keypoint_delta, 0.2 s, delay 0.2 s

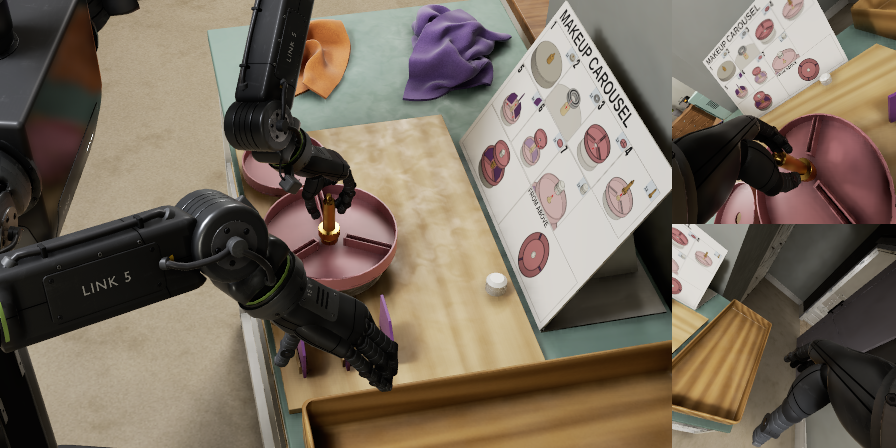R -3 827 652, 0 100 0, 100 0 -8, 81, tips 13 -10 103, 18 89 104, 3 90 105, -11 90 102, -24 88 86. L -13 1086 1133, -2 100 -3, -88 -3 -47, 25, tips 12 -21 104, 19 -58 106, 5 -58 106, -8 -34 55, -18 -33 50. Base. Camera 1205, 0 70 71, 100 0 0

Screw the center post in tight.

R499500498501501501501500501 L500496499526502498479500514t500495500i500506500m500506500r500500499l500500500 B500500500
